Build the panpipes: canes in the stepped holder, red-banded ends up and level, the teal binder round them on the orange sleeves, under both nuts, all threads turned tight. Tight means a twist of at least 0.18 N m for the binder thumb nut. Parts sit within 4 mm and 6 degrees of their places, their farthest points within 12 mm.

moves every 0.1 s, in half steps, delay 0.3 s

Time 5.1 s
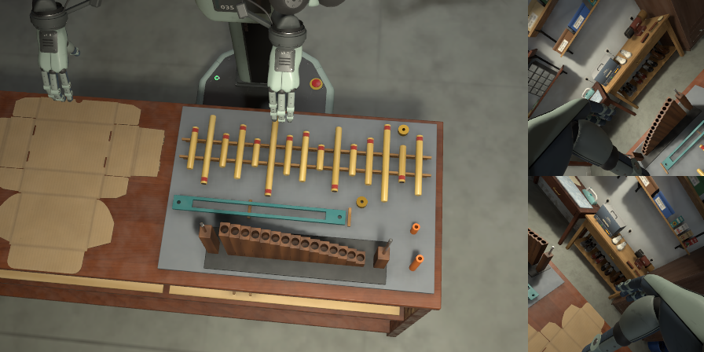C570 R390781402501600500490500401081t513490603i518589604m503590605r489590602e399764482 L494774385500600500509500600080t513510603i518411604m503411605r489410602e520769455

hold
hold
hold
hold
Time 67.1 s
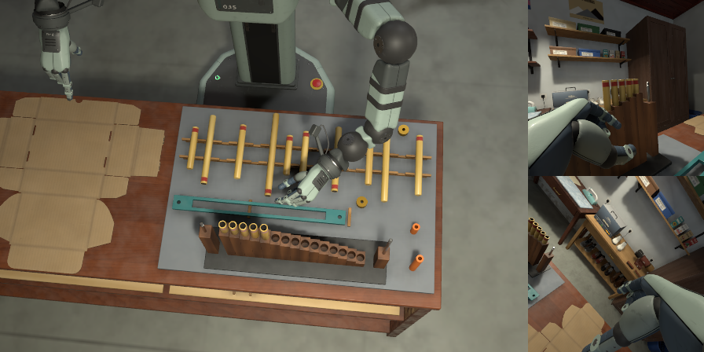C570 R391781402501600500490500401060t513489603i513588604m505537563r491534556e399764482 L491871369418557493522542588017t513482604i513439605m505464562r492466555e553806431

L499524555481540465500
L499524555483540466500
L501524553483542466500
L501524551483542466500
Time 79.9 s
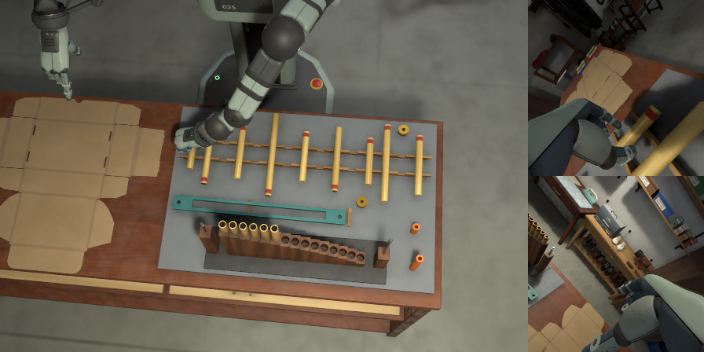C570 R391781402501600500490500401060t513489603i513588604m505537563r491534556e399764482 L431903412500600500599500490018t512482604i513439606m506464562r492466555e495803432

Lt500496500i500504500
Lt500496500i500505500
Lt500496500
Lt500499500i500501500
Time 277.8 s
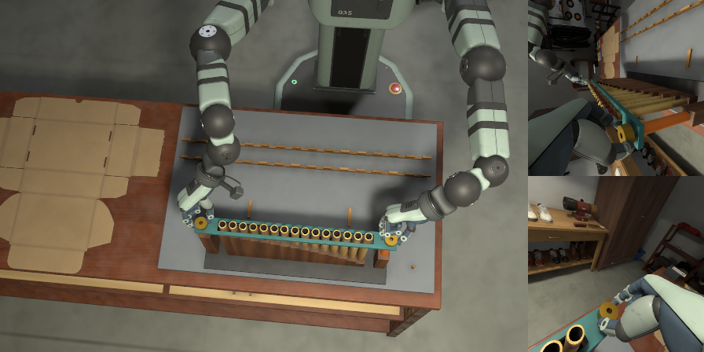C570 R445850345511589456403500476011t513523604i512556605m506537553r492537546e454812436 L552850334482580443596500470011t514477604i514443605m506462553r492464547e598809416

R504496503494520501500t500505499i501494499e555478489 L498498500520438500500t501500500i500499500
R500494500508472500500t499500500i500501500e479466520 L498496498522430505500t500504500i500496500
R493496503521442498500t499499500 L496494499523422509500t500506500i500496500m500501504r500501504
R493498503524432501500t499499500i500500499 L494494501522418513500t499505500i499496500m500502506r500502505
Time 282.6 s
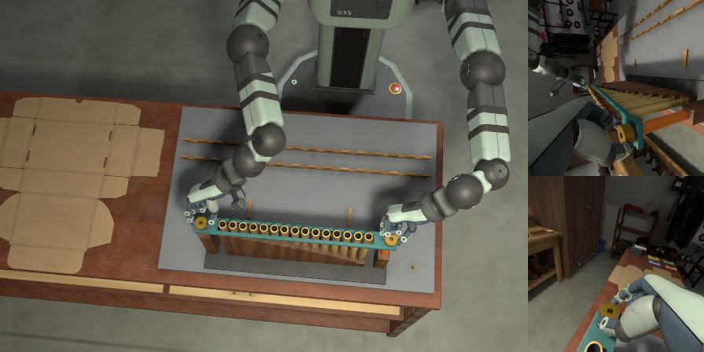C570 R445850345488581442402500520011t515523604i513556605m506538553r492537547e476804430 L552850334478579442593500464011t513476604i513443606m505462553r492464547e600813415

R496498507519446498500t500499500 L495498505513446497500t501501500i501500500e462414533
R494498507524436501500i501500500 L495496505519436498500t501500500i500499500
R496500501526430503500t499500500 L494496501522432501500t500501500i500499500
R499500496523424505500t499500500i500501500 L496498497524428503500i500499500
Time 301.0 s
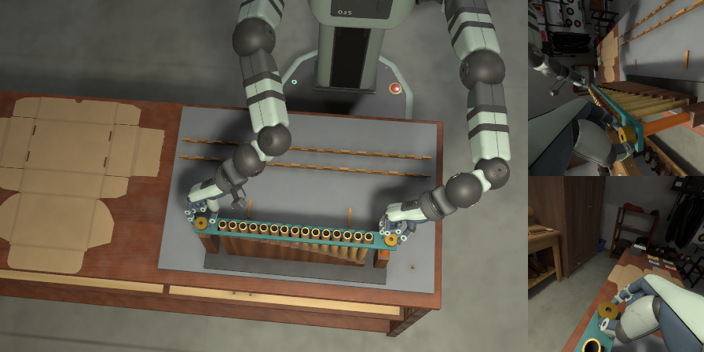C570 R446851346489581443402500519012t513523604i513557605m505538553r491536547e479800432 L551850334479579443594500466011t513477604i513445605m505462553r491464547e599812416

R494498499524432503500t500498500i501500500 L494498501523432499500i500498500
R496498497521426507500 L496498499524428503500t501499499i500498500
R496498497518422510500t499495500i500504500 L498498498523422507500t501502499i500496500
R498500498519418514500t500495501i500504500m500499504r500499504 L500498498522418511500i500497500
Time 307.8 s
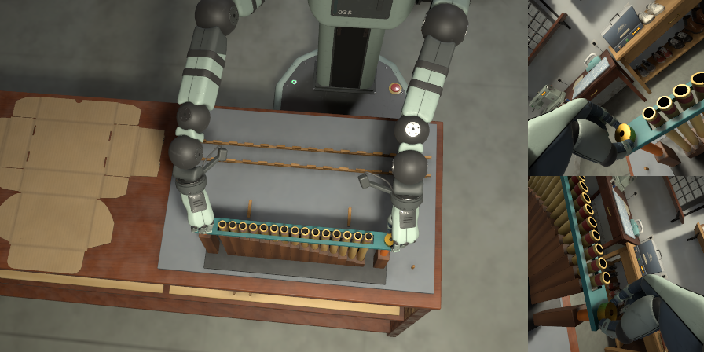C570 R446851345484599494526499403011t511523604i513556605m505537558r492534552e460793442 L552850334494600500496500600010t514475604i513442605m505464557r491466551e576789429

R496500509486592460500t503509498i501489498m500500498r500501498e489504504 L496498511480590467500t500492498i502509498r500499498
R498500512483590466500i501488497m500501498r500501498 L498500510478588477500
R502500511479588473500 L500500510477586483500m500499499r500499498
R504500511479584481500t501509498r500501499 L502500511478582487500t501490498
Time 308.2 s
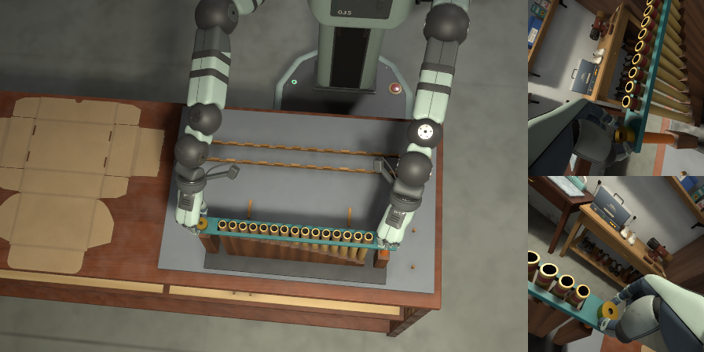C570 R445851345514599492458499409011t513523604i513557606m505537554r492534549e460793442 L551850334520597485559500581011t512476604i512442605m505463554r491465549e577789429

R504498509480580488500t501508498i502489497r500501499 L502500511479578492500t501491498
R506500509479574492500t500507498i502490497 L502498509476574497500i501507499
R508500510477570495500t500507498 L504500509476570499500t502488497i501508498
R509500508476566497500t500508498 L502500509479564502500t501485496i501509498
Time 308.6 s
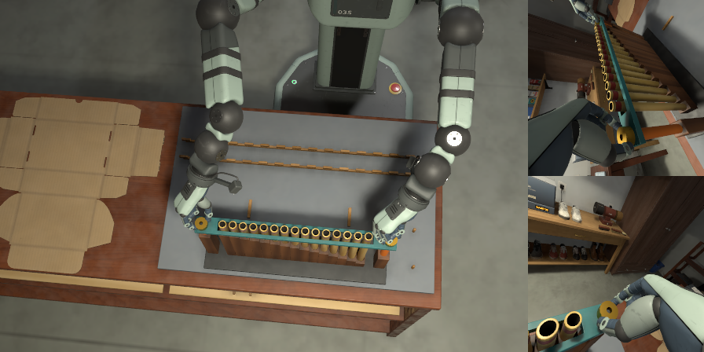C570 R445851345518592466411501454012t514523604i512557606m505538553r492536548e461792443 L551850335514590458596499530012t512477604i513443605m505463553r491464547e584789427

R507500506480562500500t500510497i501487496 L498500508485560503500t501484495i501511497
R505498505485546501500t501514496i502484495 L503498507489544504500t501481494i502512496
R503498505492522500500 L503498507493520503500t501481494i502512496
R501498506i503483495 Lt500480494i502514496
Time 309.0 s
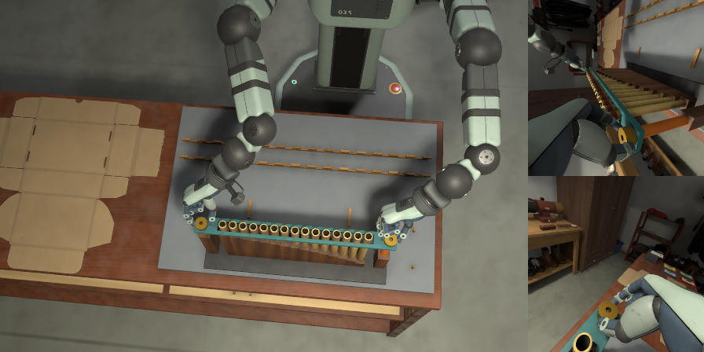C570 R445851346498584446400500504012t514523604i513557605m505538553r492536547e472795436 L551850335488581443598500479012t513478605i513445605m505462553r491464547e594799421

L494498509500500500500t500481494i502517495
hold
L496498507t500482494i502515495
hold
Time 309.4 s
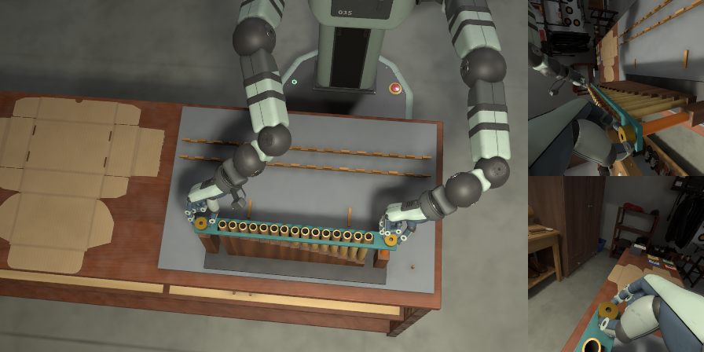C570 R446851346489581443402501520011t513523604i513556605m505538553r492536547e479800432 L552850334479579442594499465011t514477604i513444605m505462553r491464547e599810416

R499496504504486499500t501507498i500492498 L492498509504488499500t500491498i501507498
R497496504513464499500t501500500i500499500 L490498508509466498500t500499500i500500501e471434520
R495496503516448499500t500499500i501500500 L491496506513450499500t501500500i500499500e460418534
R493496503520438500500i501500500 L491496504519438498500t501500500e456434534
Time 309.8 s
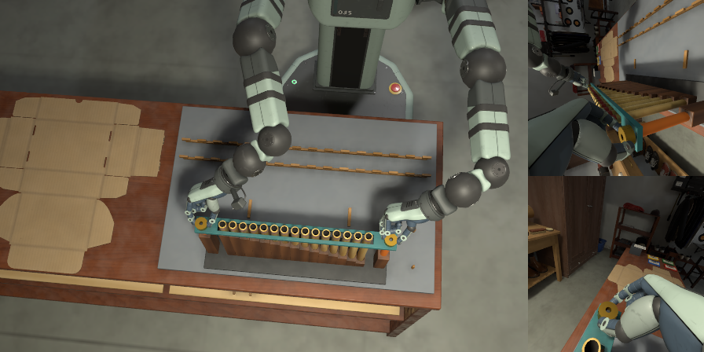C570 R446851346490582443402500518011t513523604i513557606m505538553r492536547e479800432 L552850334479579442594500466011t514477604i512444605m505462553r491464547e599811416

R494498499524432503500t499499500 L494498501525432499500i500498499
R496500497521426507500t499499500i500500499 L494498499524426503500t501499499i500498500
R499500496520422510500t499496500i500504500 L496498497523422507500t501502499i500495500
R498498498521418517500t500495500m500499504r500499504 L498496498522418511500t500504499m500501504r500501504
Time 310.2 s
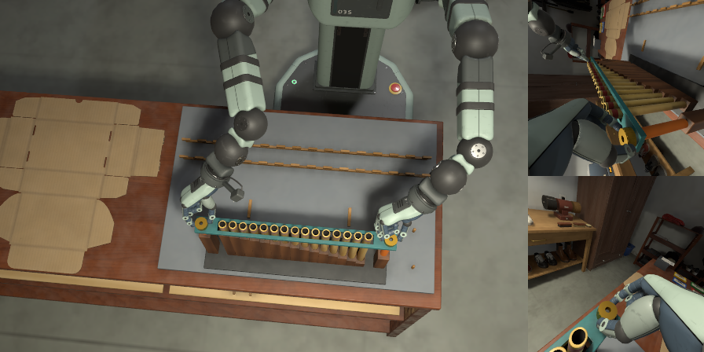C570 R445850346511589455402500478014t514521604i513559606m505538553r492536547e468793438 L551850335502586448600500503015t513481605i512443605m505462553r491464547e592795423

R501496496520414523500t500496500i500503500m500498506 L502498498521416515500m500500505r500502505
R505498497520412529500t500498500m500499507r500499504 L507498497522412521500t499502500m500500506r500502506
R507500497517410536500m500500505r500499504 L507498497523412527500m500500505r500501505
R511498498509408543500i499500500m500501504r500499504 L509498498519412535500m500500504
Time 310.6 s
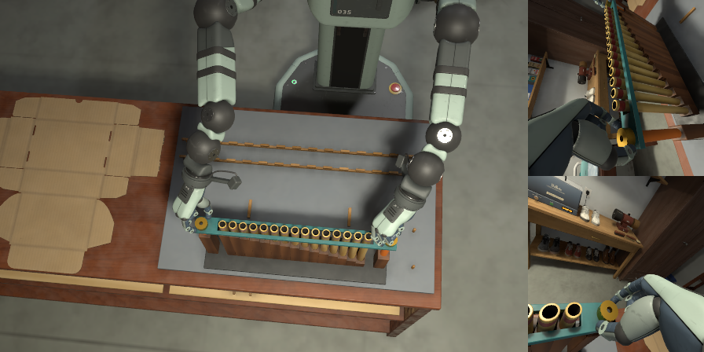C570 R445851345521596481432500426019t513518604i513562606m505537555r492535549e460792443 L550850335520594472581500559019t513483604i512439605m505463555r491465549e582789428

R510498502503408546500 L508498500512412539500i500499501m500500503r500500502
R509496508497410544500r500500502 L510498502505412542500
R506496509492414539500r500500501 L509498504500416541500r500500501
R505496507487418532500 L509498506495420536500
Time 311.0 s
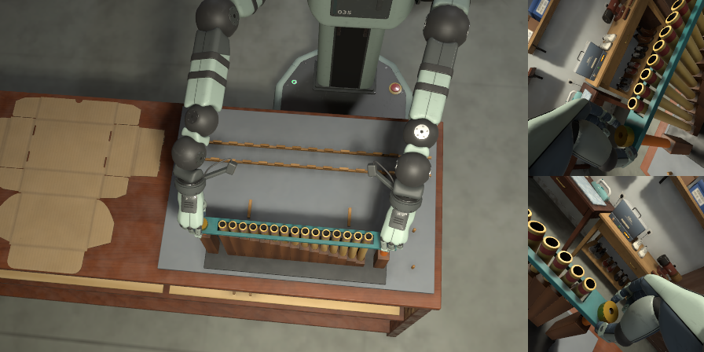C570 R445851345498600499495499400021t513517604i513563605m505537561r492534554e461794441 L551850334507600498526500596021t513484604i512438605m505463561r492466554e577790429

R505498507484422525500t499502500i500497500 L507498508491424531500t500498501i500504500
R503500507484426519500t499504500i500494500 L503500507488430526500t500496501i500507500
R500500508485430513500t500504500 L503502507485434521500t500496500
R501500506483434511500t500504501i500494500 L503502507486436518500t500495500i500502500
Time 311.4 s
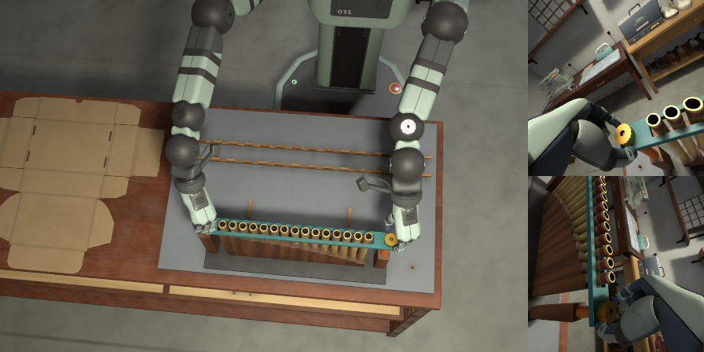C570 R446850345475595482557499418021t513517604i512563606m505537562r492534555e458793443 L552850335480598492464500593021t513484604i512437606m505463562r492466555e576789430

R501498506486452507500t500503500i500499499 L501500506490454510500t500495500i500501499
R503498505500502500500t501500500i500497499 L501498504500500500500t499500500i500504499
R505496503512546492500t501507498i502489497m500500499r500500499 L506498501508542489500t500496499i501511498r500500499
R510492502515564489500t501513496i503481495m500500497r500500497 L508496502514562484500t501489497i503518496m500500497r500500498
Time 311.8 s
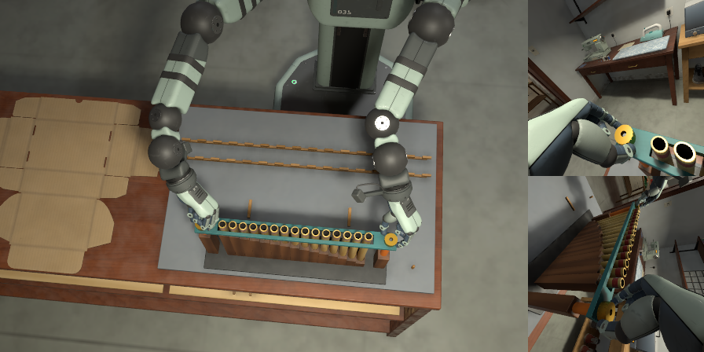C570 R445851345480589459590499456015t513520605i512559606m506537562r492534555e451801443 L551850335475592471425500566015t513479605i512440606m505463562r491466555e570791431

R506494499515570487500i503483496 L502496500515568479500t502482494i504523493r500500497
R500496498516576481500t501515496i502484495m500500497 L496496499512572474500t501485495i503519494
R496496499516580475500t503517495i502483495m500500497r500500498 L494496501509578469500t500486496i502518494m500500497r500500498
R496498501513584468500t504515496i502485496r500500498 L491496502505582464500t501488496r500500498
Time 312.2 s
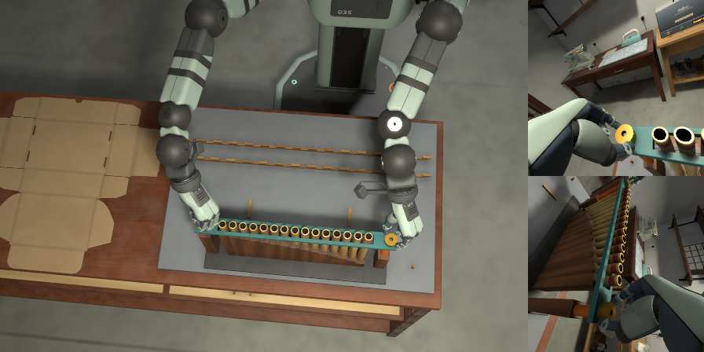C570 R446851345475593473571499430012t512522604i513556605m506537560r492534553e454796443 L552850335476596485448500585011t514477604i513443606m505463561r491466554e573789431

R494498501508586463500t503511497i501489497m500500497r500500498 L491498504500584459500i502517495m500500497r500500498
R493498503503588458500t503506499i501493498r500500498 L490498508493588458500t500489497i502516495m500500497r500500498
R492500507495592456500t502505499m500500498r500500498 L492498511486590460500t500490497i502515495r500500498
R494500509488592459500i501494499m500500498r500501498 L493498513483590466500i502515496m500500498r500499498
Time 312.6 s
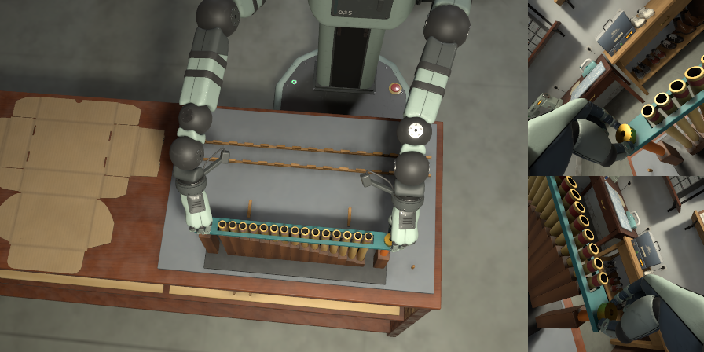C570 R446851345487599497517499401011t512523604i513556605m506537557r492534551e460793442 L552850334497600500504501600011t513477604i513444605m506463557r492466551e577790429

R498498512484590462500t501506499 L495498513480590471500t501491498i502514496m500500498r500499498
R499498512480588469500i500493498r500501499 L495498513478588479500
R502498511478586477500t502506499i501492498m500501499r500501499 L497498514477584485500t502491498m500499498r500499499
R504498511479582485500i500493498 L501498513478582489500i502513496m500499499r500499499
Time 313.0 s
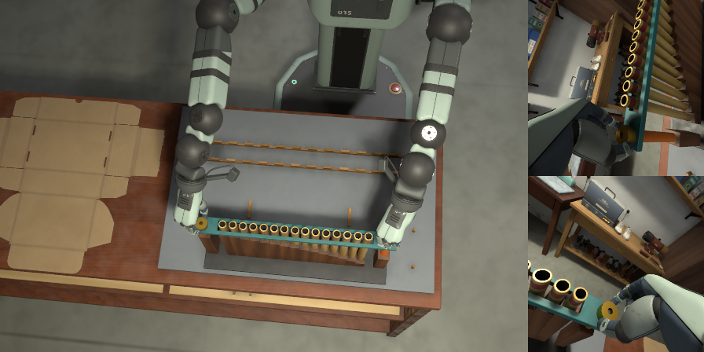C570 R445851345517598490450500413012t513522604i513556605m506537554r492535549e461792442 L551850334521596482565500576011t512476604i512443606m506463554r491466549e578789429

R506498509480578490500t502507498i501492498 L503498513477578493500i502511497
R506498509479574493500t501506498 L504500511476572497500r500499499
R506498509477570495500i501493498 L504500511477568501500
R507498508476564499500t501507498i501491497 L502498511481564504500t502490497
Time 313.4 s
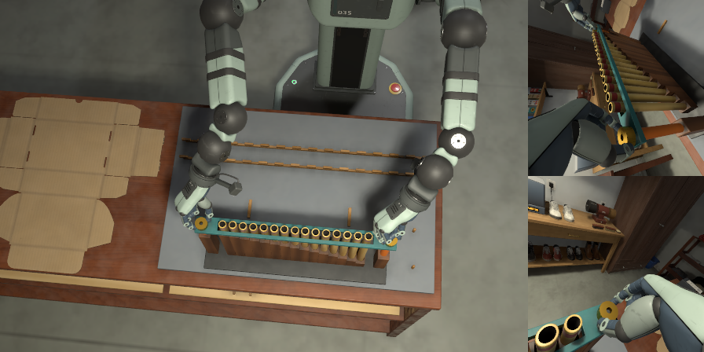C570 R445851345517591463408500460012t514522604i513557605m506538553r492536548e463790442 L551850334511589455597499523012t512478604i512445605m506462552r491464547e585790427

R507498508482550500500t501506499i501493498 L502498509487550503500t501493498i501506498
R503498505496508499500t500502500i500498500 L500498508498508500500t500497500i500501500
R497496505511468498500t500499500i500500501 L496498507509466498500t500499500i500498500
R492496507520444500500t500498500i500499500e446482525 L490496508517442497500t500501500
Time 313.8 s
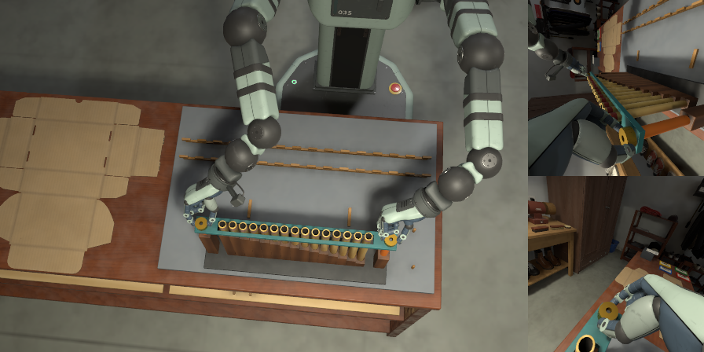C570 R446851345495583445400500509012t513523604i513557605m506538553r492536547e475795435 L551850335485581443597500474013t513480604i513446605m506462552r491464547e596801419

R492498500524434503500t500498500i500499499 L491496502523430499500i500499500
R495500495523428505500t500498500i500500499 L495498497526422503500t500500499i500498500
R497498495521424508500t500496500i500503500 L497500495525416507500t500502500i500496500
R501498496520420512500t500496500i501504500 L501500496524412511500t500504500i500494500m500501503r500501503
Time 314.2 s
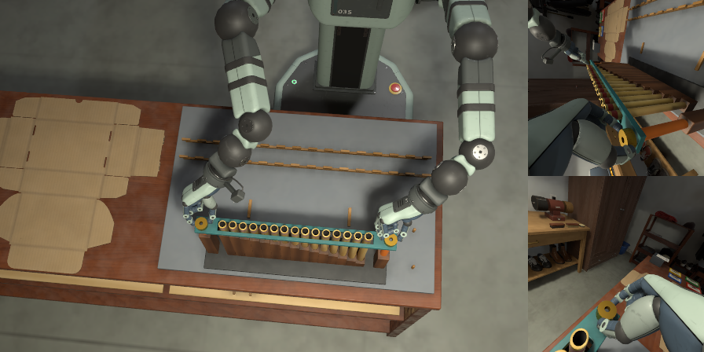C570 R445851346508588453401500484014t513521604i512559606m506538553r492536547e470793438 L551850335500585447600500500016t512482605i513444605m506462552r491464547e592796422

R501496496521416519500t500497500 L503496496523408517500t500503500m500500505r500502505
R503496496521414527500m500499504r500499503 L505496497523406525500t500501500m500500505r500502505
R505498497520410533500m500500505r500498505 L507498495522406531500m500500505r500501505
R508500500514408540500m500500505r500498506 L509500496519408537500m500501504r500501504
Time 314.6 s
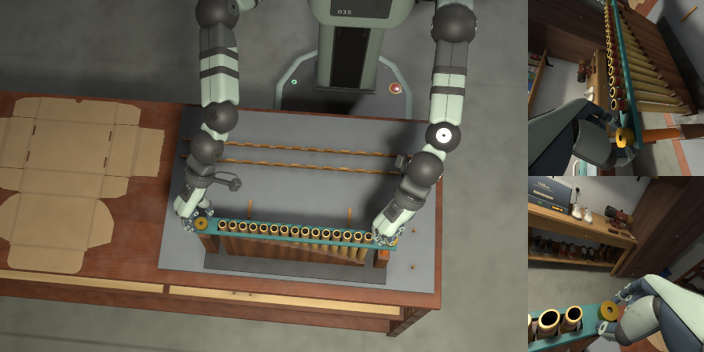C570 R445851345521595477427500432019t513518604i513562605m506538553r492536547e461791443 L551850335521594473579500561020t512484604i513439605m506463554r492464548e581789428

R510498502507408544500m500500505r500499505 L511498498512412541500t500499500m500501504
R509496504499410543500t500499500 L509498504504418540500t500496500i500504500r500500502
R509496506493412542500m500499503 L509496506498422536500t500495500
R506498509488416536500r500500501 L507498506493428533500i500504500
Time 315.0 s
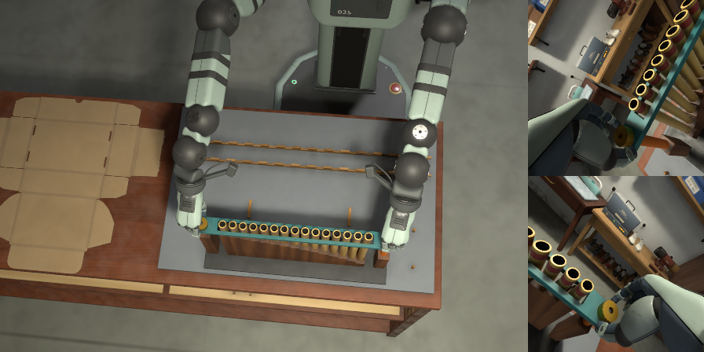C570 R445851345502600499486499401021t513517604i513563605m506538558r492534553e461794441 L551850334505600499521500598021t512484604i513438605m506463560r492466554e576790429

R504498509486420530500 L507500508490434529500t500496500i500499500
R504498509483424521500t500503500i500497500 L503500505496474509500t500497500i500499500
R503498507485428515500i500496500 L500498502504528489500t500499500i500503500
R501498506485432513500t500504500 L498498498508560473500t501493498i501511498m500500499r500500498
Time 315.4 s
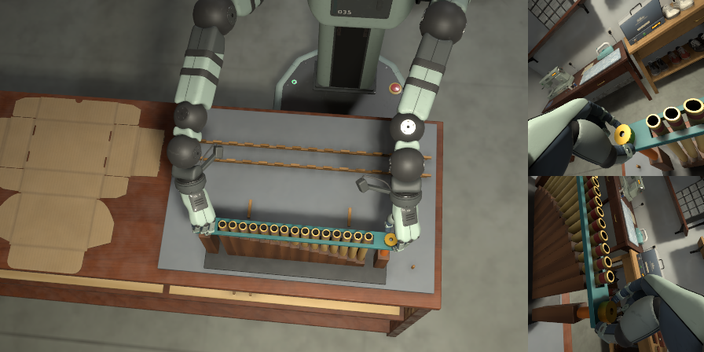C570 R446851345476596485550499413021t513516604i513563605m506537562r492534555e459793443 L552850335480598492464500593015t512479604i513440605m506463562r492466556e575789430

R503500505484436509500t500503501i500496500 L498500498507572467500t501487496i502519495m500500497
R503500505493476503500t500503501i500501500 L495500503502578464500t502484495i503520494r500500497
R502498502507528495500t499500500i500499500 L493498505494584462500t501486496i502516496m500500497
R506494501514558491500t500505499i500493499m500500499r500500499 L494498509488590461500t502483495i503518495m500500497r500500498
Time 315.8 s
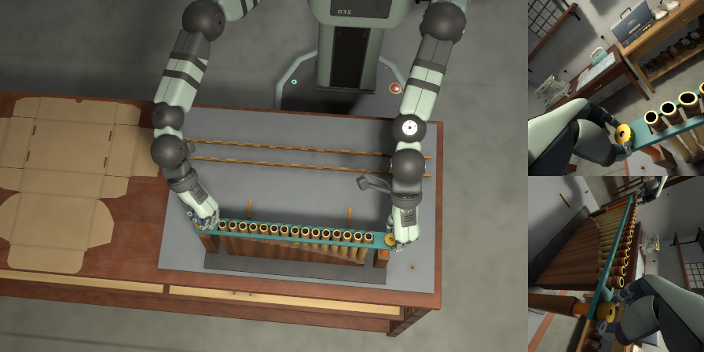C570 R446850345479590461588500452016t513520604i513559605m506537562r492534555e453799443 L552850334489599498485501599012t513477604i512441605m506463561r492466555e575789430

R506496499515570489500t501511497i501486497m500500497r500500497 L496500511484592462500t502482494i503519494r500500498
R502496498516576483500t501517495i502482495 L496500511478594469500m500500497r500500498
R498498500515582477500t502517495m500500497 L498500512476594477500r500500498
R496498499515586468500t502518495i502483495m500500497r500500498 L499498512475592482500t503483494m500500498r500500498
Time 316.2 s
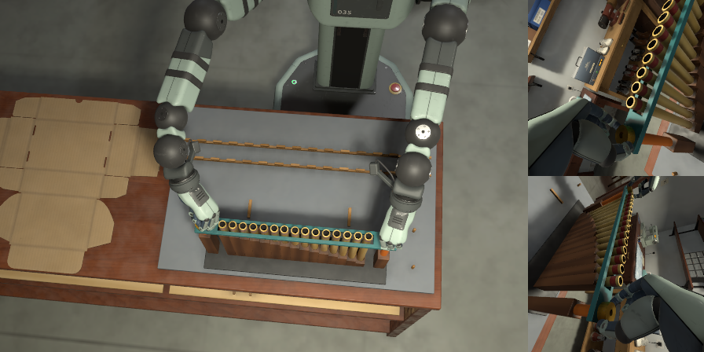C570 R446851345476593471575499434013t513521604i513557605m506537561r492534555e454797443 L551850334517598490548500588011t512476604i512442605m506463557r492466552e576790429

R494498501512588462500i503482494r500500498 L499498512476590489500
R493498503505590458500t503518495m500500497r500500498 L500498510475584495500m500499498r500499498
R493500505497592456500t503517495i503483494r500500498 L502500511474578499500i503517495
R494500509492584460500t503516495m500500498r500500498 L502500511477570501500
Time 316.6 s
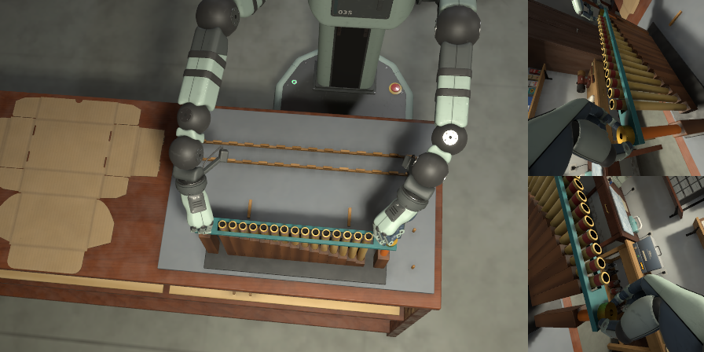C570 R446851345486599496522499402011t512523604i513556605m506537557r492534552e460793442 L551850335516590460593499536011t512476604i512443605m506463555r492466550e582789428

R494500509489574467500t504515496i500485495m500500498r500501498e491504502 L500498510483562505500t503482495i503514496r500499499
R496500509485570472500 L502498509489548504500
R498500510485570476500 L505498507493524503500t502482495i501511497r500499499
R499500512483570482500t504514496m500501499r500501499 Li501510497
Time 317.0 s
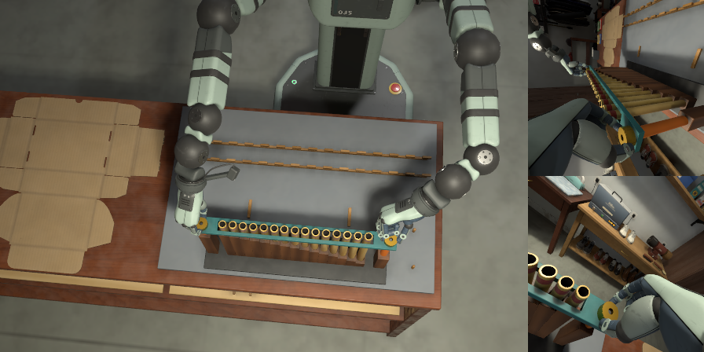C570 R445851345515599493458500409010t511523604i515556605m506537555r492534549e461792442 L551850334489582443598500480012t512479604i513445605m506462553r492465548e593799421

R501498513482566486500t503513496i502486496 Lt502485496i501510497
R502498511486554491500
R503498507493528496500t501512497i502486496r500501499
R503498505498508500500 Li501509498
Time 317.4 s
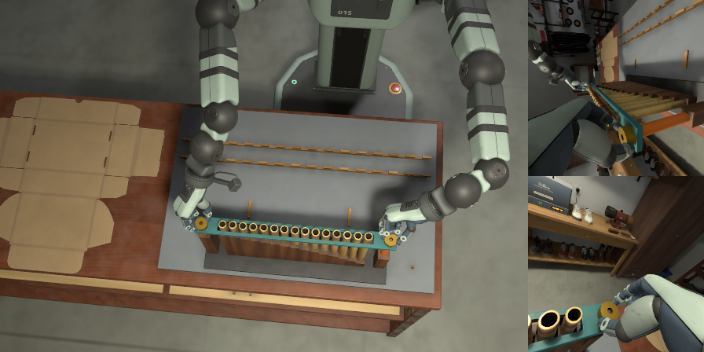C570 R445851345521593471418500443011t514523604i512556605m506537553r492535548e461791443 L551850334479579443594500465012t513478604i513444605m506462553r492464547e599812416

Lt501490498i500505499m500500499
Lt502488497i501506498
Rt501512497 L496498509502492500500t501493498i500504499
R501498504 L492498509506472499500t500499500i500501500m500500501e475440519
